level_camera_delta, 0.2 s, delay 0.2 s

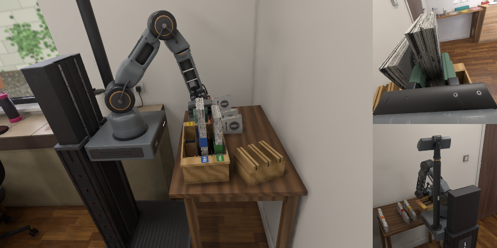R 11 358 683, -2 -1 -100, -100 0 2, 27. Base. Camera 606, -6 49 87, 99 12 0

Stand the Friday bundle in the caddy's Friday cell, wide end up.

R500537499500500500494 B500500500
